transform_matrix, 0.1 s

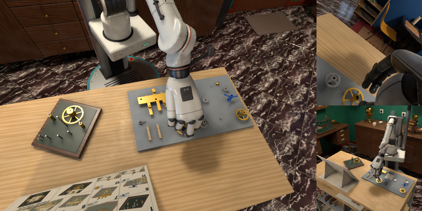R 721 -56 89, 0 0 -100, 95 -31 0, 28, tips 21 42 177, 33 91 178, 9 91 178, -14 57 94, -30 55 85. Base. Camera 870 -300 661, -38 30 -87, 55 83 5
matrix: 0.306 0.952 0.000 0.721 0.952 -0.306 0.002 -0.056 0.002 0.000 -1.000 0.089; gripper: 0.028; thumb: 0.021 0.042 0.177; index: 0.033 0.091 0.178; middle: 0.009 0.091 0.178; ring: -0.014 0.057 0.094; little: -0.030 0.055 0.085
base: 0.000 0.000 0.000

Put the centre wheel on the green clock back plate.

matrix: 0.306 0.952 0.000 0.723 0.952 -0.306 0.002 -0.051 0.002 0.000 -1.000 0.082; thumb: 0.022 0.042 0.177; index: 0.034 0.091 0.178; middle: 0.008 0.092 0.178; ring: -0.015 0.057 0.094; little: -0.030 0.055 0.084
